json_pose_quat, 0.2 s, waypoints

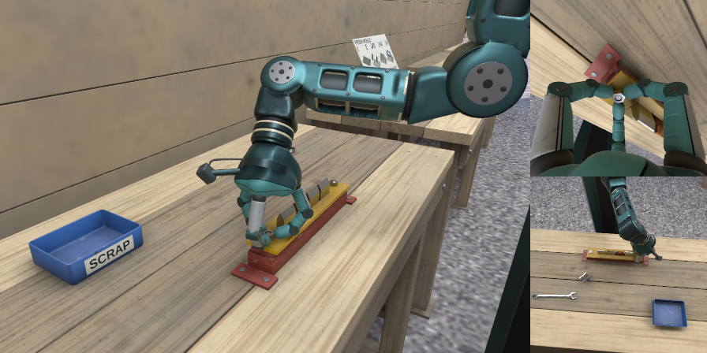R 372 31 48, 0 0 -100, -20 -98 0, 19, tips 0 -18 136, 15 9 136, -15 9 136. Base. Camera 302 563 389, 13 -91 -40, -99 -15 1
{"arm": {"position": [0.372, 0.031, 0.048], "rotation": [0.001, 0.995, -0.100, -0.002], "gripper": 0.019, "thumb": [0.000, -0.018, 0.136], "index": [0.015, 0.009, 0.136], "middle": [-0.015, 0.009, 0.136]}, "base": [0.000, 0.000, 0.000]}

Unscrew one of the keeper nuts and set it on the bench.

{"arm": {"rotation": [0.000, 0.886, -0.464, 0.001], "gripper": 0.016, "thumb": [0.000, -0.015, 0.136], "index": [0.014, 0.008, 0.136], "middle": [-0.014, 0.008, 0.136]}, "base": [-0.001, 0.000, 0.000]}
